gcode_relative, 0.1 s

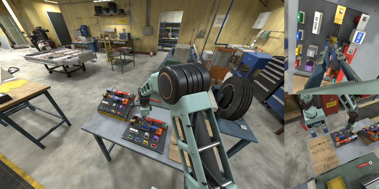R 441 330 83, 0 0 -100, 86 52 0, 12. Base. Camera 1 168 691, 75 30 -59, 37 -93 0

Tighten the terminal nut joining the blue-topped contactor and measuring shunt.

G91 G1 X-0.5 Y0.0 Z-0.2 A0.0 B0.0 C-5.7 S0.0
